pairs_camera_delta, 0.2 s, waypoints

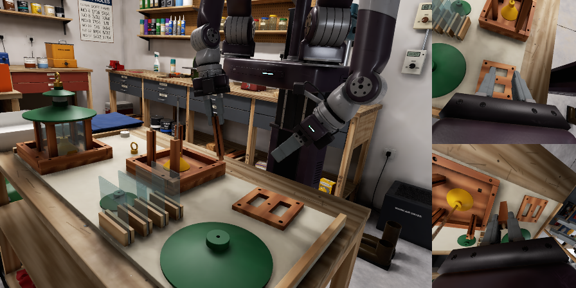R 1 -67 787, 13 98 17, 98 -10 -20, 19. L 158 20 663, -59 57 57, 56 -22 80, 36. Base. Camera 1175, 7 -95 -31

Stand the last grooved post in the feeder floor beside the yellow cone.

R: position x=-18 y=-13 z=+17 rotation rx=+5.4 ry=+13.8 rz=+8.9 grip=-19 | L: position x=+0 y=+0 z=+0 rotation rx=+0.0 ry=-0.1 rz=+0.0 | base forward=+0 left=+0 turn_left=+0.0
